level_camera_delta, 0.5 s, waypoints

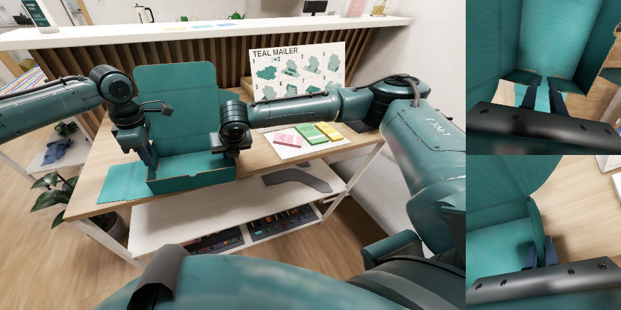R -16 387 409, -9 90 42, 98 0 22, 9. L -238 343 346, 0 100 3, 21 3 -98, 23. Base. Head -18 44. Camera 1238, 0 69 72, 100 0 0

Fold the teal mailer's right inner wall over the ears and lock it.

R498518501499501500499 L498515499498500500504 B500500500
